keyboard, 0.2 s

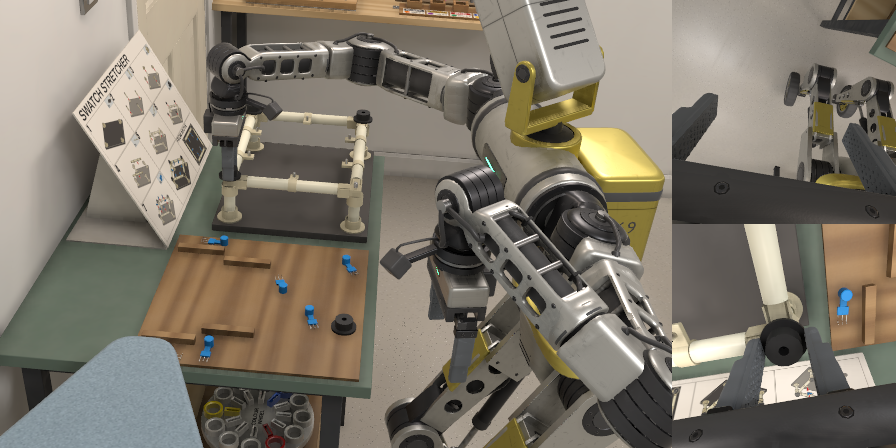R -158 795 1451, 0 100 0, -3 0 -100, 36. L 176 696 850, 0 100 0, -11 0 99, 110. Base. Camera 920, 3 53 85, 100 -5 0

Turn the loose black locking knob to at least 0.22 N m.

R> q1 x36
